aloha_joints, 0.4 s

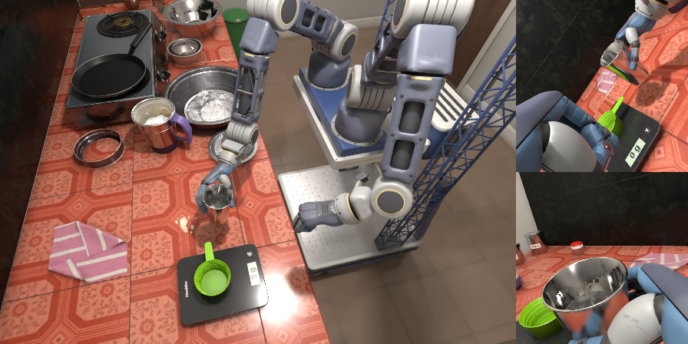R joints -30 51 10 105 -15 -44 65, 673 326 131, -1 86 -50, 99 6 8, 55, tips 11 7 105, 17 74 105, 3 75 105, -10 74 102. L joints 67 27 -1 121 72 55 -139, 491 453 181, 23 -6 -97, -94 25 -24, 0, tips 18 -37 67, 14 -40 105, 6 -36 62, -8 -33 56. Torso joints 563. Camera 666 757 820, -14 -59 -79, -97 22 0
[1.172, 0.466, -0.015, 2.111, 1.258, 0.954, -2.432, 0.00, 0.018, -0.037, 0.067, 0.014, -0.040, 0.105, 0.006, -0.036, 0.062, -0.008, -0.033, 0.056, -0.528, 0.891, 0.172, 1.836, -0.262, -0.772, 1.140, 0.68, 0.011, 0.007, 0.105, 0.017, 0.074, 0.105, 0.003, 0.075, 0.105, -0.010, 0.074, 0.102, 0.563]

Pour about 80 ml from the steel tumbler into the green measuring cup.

[1.173, 0.467, -0.015, 2.108, 1.257, 0.955, -2.432, 0.00, 0.018, -0.038, 0.068, 0.015, -0.041, 0.105, 0.005, -0.036, 0.063, -0.008, -0.033, 0.056, -0.608, 1.058, 0.118, 1.369, -0.293, -0.484, 1.048, 0.50, 0.016, 0.051, 0.091, 0.017, 0.048, 0.101, 0.004, 0.058, 0.103, -0.010, 0.068, 0.102, 0.563]
